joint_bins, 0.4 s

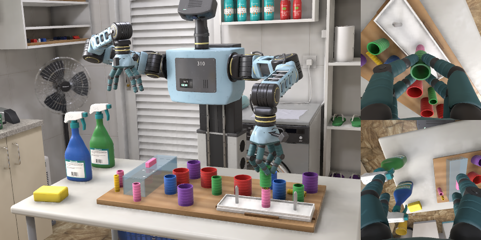R joints 114 52 -85 118 115 -104 -21, 373 -171 1168, 0 0 -100, 0 100 0, 112, tips 19 -66 131, 19 66 131, -19 66 131, -19 -66 131. L joints 99 55 -112 54 -77 81 -33, 552 486 979, 0 0 -100, 87 -50 0, 4, tips 20 9 130, 19 -11 130, -19 -14 130, -19 13 130. Torso joints 735. Base. Camera 1773 978 1414, -82 -53 -21, -53 85 -4

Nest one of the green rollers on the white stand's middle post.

128 128 128 128 128 128 128 255 128 128 128 128 128 128 128 128 128 128 128 128 115 121 129 114 134 123 120 0 128 128 128 128 128 128 128 128 128 128 128 128 128 128 128 128
